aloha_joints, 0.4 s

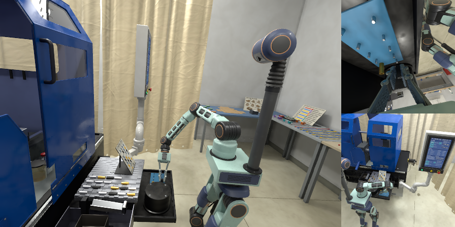R joints 73 82 35 92 -13 50 49, 367 -147 747, 1 70 -71, -100 2 0, 16. Torso joints 428. Base. Camera 375 886 1514, -2 -96 -26, -100 0 9
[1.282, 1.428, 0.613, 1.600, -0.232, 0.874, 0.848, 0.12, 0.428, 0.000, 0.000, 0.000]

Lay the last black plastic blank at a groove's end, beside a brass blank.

[1.287, 1.410, 0.619, 1.621, -0.233, 0.867, 0.840, 0.00, 0.429, 0.000, 0.000, 0.000]
